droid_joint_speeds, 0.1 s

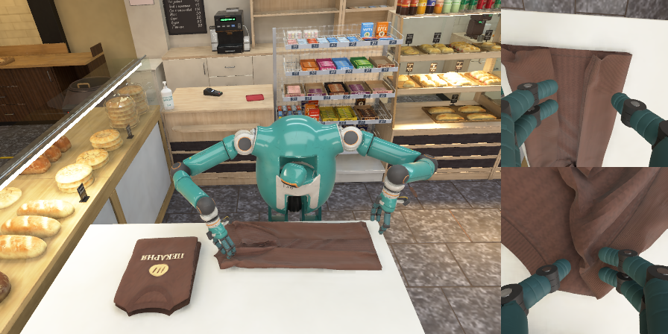R joints 27 72 -23 114 81 -77 -13, 401 -312 873, 14 28 -95, 62 72 30, 28, tips 0 -23 145, 12 22 146, -12 22 147. L joints 45 72 -20 119 -87 103 52, 373 295 995, 1 -14 -99, 100 1 1, 55, tips 0 37 145, 12 -35 147, -12 -35 147. Torso joints 485. Base. Camera 1369 -116 1910, -84 -6 -54, -4 100 -5

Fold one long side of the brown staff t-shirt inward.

[-0.03, 0.20, 0.17, 0.15, 0.21, -0.07, 0.05, 0.74, 0.000, -0.042, 0.000, 0.000, 0.031, 0.001, 0.000, 0.030, 0.001, -0.01, 0.01, 0.01, 0.01, 0.00, 0.00, 0.00, 0.56, 0.000, 0.000, 0.000, 0.000, 0.000, 0.000, 0.000, 0.000, 0.000, 0.000, 0.000, 0.000, 0.00]
